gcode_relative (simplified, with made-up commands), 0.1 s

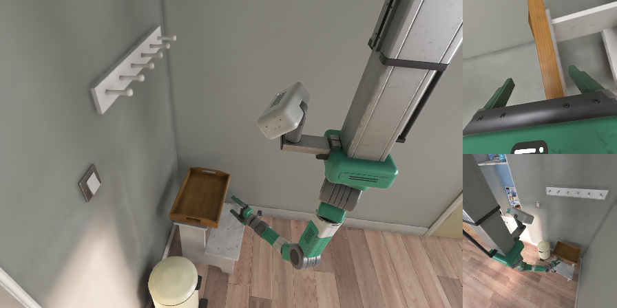R 368 -324 544, 78 -62 0, 0 0 -100, 110. Base. Camera 333 666 1785, 5 -75 -66, -99 -11 6

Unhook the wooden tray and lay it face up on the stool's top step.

M2
